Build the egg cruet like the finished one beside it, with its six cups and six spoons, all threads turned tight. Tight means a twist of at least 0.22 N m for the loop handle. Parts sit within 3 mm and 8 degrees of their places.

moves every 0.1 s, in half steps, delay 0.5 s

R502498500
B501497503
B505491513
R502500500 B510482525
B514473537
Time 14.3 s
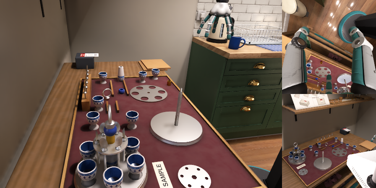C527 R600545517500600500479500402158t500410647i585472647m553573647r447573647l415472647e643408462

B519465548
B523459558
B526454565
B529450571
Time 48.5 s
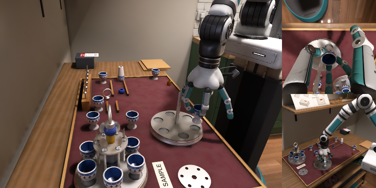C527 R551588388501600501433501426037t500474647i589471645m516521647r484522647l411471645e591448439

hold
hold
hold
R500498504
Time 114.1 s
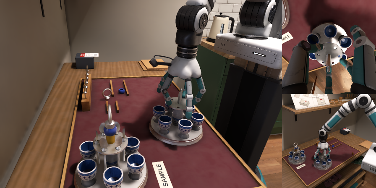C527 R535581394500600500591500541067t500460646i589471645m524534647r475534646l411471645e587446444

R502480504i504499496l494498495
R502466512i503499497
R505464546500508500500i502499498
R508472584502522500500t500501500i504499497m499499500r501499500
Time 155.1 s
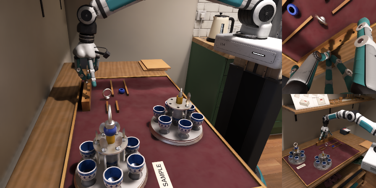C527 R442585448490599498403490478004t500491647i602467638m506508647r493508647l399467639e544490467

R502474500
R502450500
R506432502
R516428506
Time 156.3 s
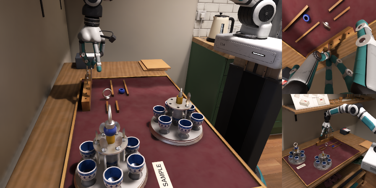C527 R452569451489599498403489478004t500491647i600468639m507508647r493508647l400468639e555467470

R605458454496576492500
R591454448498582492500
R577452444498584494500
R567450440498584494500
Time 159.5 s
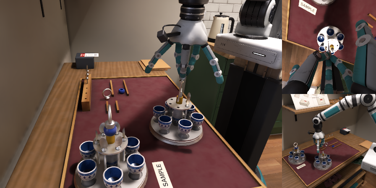C527 R533554386502600507528493596004t500491647i600468639m507508647r493508647l400468639e593442447

R500498504
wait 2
R504508502
R508518500
R506520500
R502516502
R500514504
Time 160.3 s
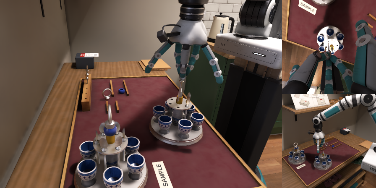C527 R532554386502600507528493596004t500491647i600468639m507508647r493508647l400468639e593442447

R500512504
R500508504m498495498r502497498
hold
R502498502
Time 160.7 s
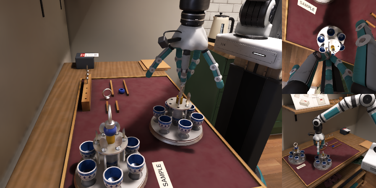C527 R533558386502600507528493596004t500491647i600468639m507508647r493508647l400468639e592443445

hold
Rt500504498m497496498
Rl499499500
R500506502500504498500i501499500l499499499
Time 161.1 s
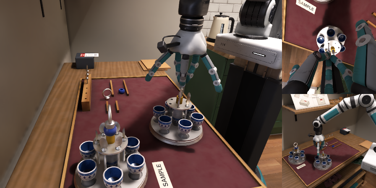C527 R533560386502600507528493596004t500491647i600468639m507508647r493508647l400468639e592444445

R498524502500512498500m497497497r501498499
R496538502502518496500
R496544502504522494500
R498544502502518496500i501500499l499500500
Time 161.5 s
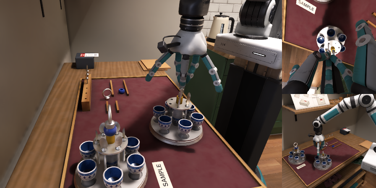C527 R533560386502600507528493596004t500491647i600468639m507507648r493508647l400468639e592444445

R500542504500508498500
R502534506
R500524504
R500512504
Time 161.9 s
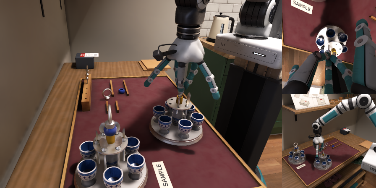C527 R532568386506599509539490591004t500491647i601467639m507508647r493508647l400467638e588448441

hold
R502498502
hold
hold
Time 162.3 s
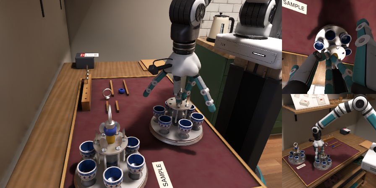C527 R532576386507599509543489590004t500491647i602467638m507508647r493508647l399467638e585451439

Rt500502499m499498499r501499499
R500500504t500499500m500499500r500499500
Rm500501500r500501500
Rt500499500m500501500r499501500
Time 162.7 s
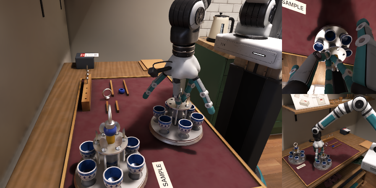C527 R532576386507599509543489590004t500491647i602467638m507508647r493508647l399467639e584452439

R502498502t500499500m501501500
R502494502m501501500r499501500
R502476502t500495500i501500499m503504500r497504500l499500499
R500452506i506498496r498503500l494498495
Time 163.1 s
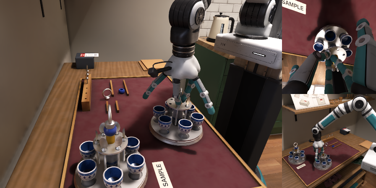C527 R532577386507599509543489590006t500490647i602467638m508508647r492509647l399467639e584452439

R496432520i508497494m501503500l491497493
R489426538i507498494r500501500l491497493
R476452569i504499496m499501499
R464488595500496500500i503499497l497499497
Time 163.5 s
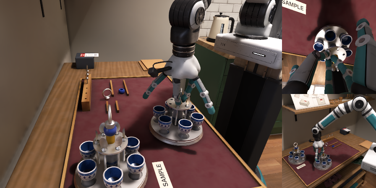C527 R532575386507599509543489590010t500488647i602467638m509510647r491510647l399467638e585451439

R453516609498480500500i502499498r501500500
R447532611496462500500
R441538609496448500500i504499496l497499497
R439540607494438502500
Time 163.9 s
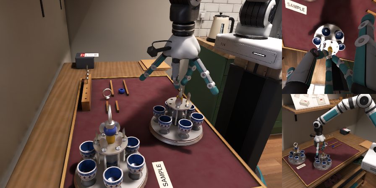C527 R529562394507599508543489590015t500485647i609465633m509512647r490513647l389464631e588444447

R436538605494430502500l497499497
R430536600496426502500
R424532594496422504500
R422528592496420504500
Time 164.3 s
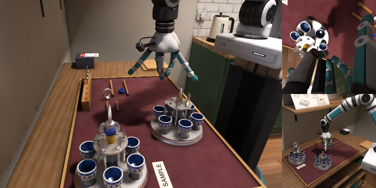C527 R517568417506600507518492598015t500484647i609465633m509513646r491513647l389464631e583444456

R418522586496420504500
R412516582498420506500
R404506574500420506500
R394496566500420506500
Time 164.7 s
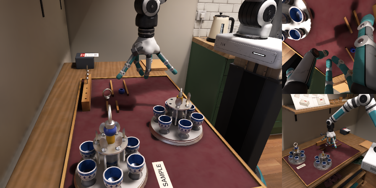C527 R504575436502600505471496596015t500484647i609465632m509513646r491513647l388464630e577446461

R387482549500422506500
R385468533502426508500
R392462513502436508500
R400462500502446506500
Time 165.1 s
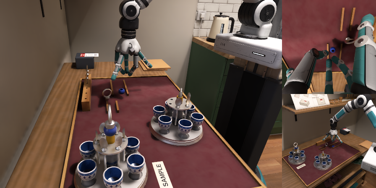C527 R481580456496600502417496556015t500484647i609465632m509513646r491513647l388464630e564455471

R412476492502458506500
R430502488502470506500
R452524489502482504500
R478532493
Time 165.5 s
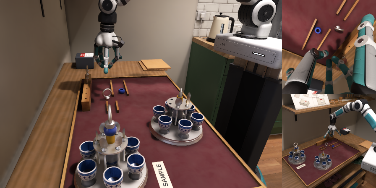C527 R456575464492600499400492505015t500484647i609465632m509513646r491513647l388464630e553468475

R494532498
R502528500
R502526500
R502520500
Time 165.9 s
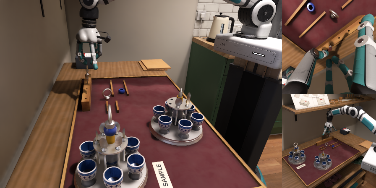C527 R440575461490600498402490481015t500484647i609465632m509513646r491513647l388464630e545485474

R502518500
R504514500
R504510500
hold
